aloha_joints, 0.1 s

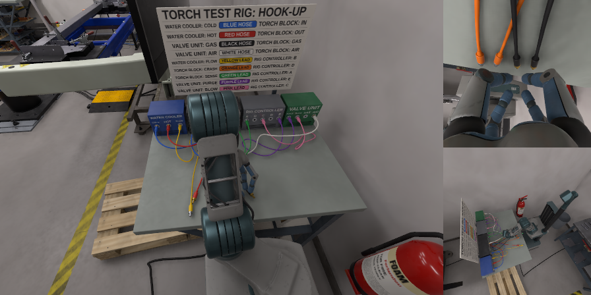R joints -51 45 26 116 45 74 78, 345 43 69, -61 -26 -74, -20 -86 47, 34, tips 0 -26 157, 26 0 157, 0 26 157, -26 0 157. Torso joints 578. Base. Head -6 49. Camera 18 156 687, 66 -7 -75, -10 -100 0
[-0.890, 0.783, 0.451, 2.029, 0.791, 1.289, 1.354, 0.21, 0.000, -0.026, 0.157, 0.026, 0.000, 0.157, 0.000, 0.026, 0.157, -0.026, 0.000, 0.157, 0.578, 0.000, 0.000, 0.000, -0.100, 0.849]

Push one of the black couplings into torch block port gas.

[-0.888, 0.776, 0.468, 2.021, 0.791, 1.286, 1.357, 0.21, 0.000, -0.027, 0.157, 0.026, 0.000, 0.157, 0.000, 0.026, 0.157, -0.026, 0.000, 0.157, 0.578, 0.000, 0.000, 0.000, -0.101, 0.849]
